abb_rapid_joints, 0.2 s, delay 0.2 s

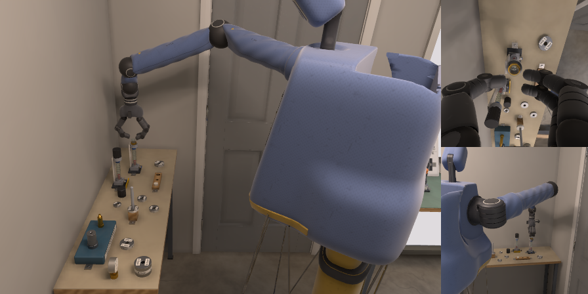R joints 100 19 -122 70 -66 18 -71, 943 -156 190, -1 -1 -100, -83 -56 1, 27, tips 0 -26 159, 15 24 160, -15 24 160. Torso joints 841. Base. Camera -164 943 913, 44 -78 -44, -86 -51 6
MoveAbsJ [100.3,18.8,-122.3,70.4,-65.9,18.3,-71.3], vmax, fine, tool0;
g_MoveTo 27.3;
Set_thumb [0.0,-25.7,158.6];
Set_index [15.2,24.0,159.9];
Set_middle [-15.2,24.2,159.8];
Set_torso [840.7];
Set_base [0.0,0.0,0.0];

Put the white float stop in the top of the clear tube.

MoveAbsJ [102.1,22.9,-119.3,83.8,-67.2,13.4,-63.3], vmax, fine, tool0;
g_MoveTo 29.5;
Set_thumb [0.0,-26.9,158.6];
Set_index [15.2,25.3,160.0];
Set_middle [-15.2,25.7,159.7];
Set_base [0.1,-0.1,0.0];
